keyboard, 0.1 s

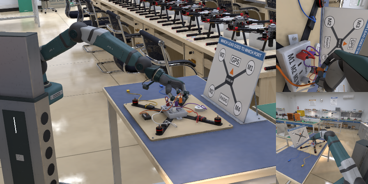R 152 627 1828, 25 61 -75, 94 2 33, 3, tips 18 33 107, 18 57 109, 6 45 63. Base. Camera 705, -2 30 95, 100 6 0

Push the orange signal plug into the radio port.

> f1 x3 thumb 0 -2 0 index -1 1 1
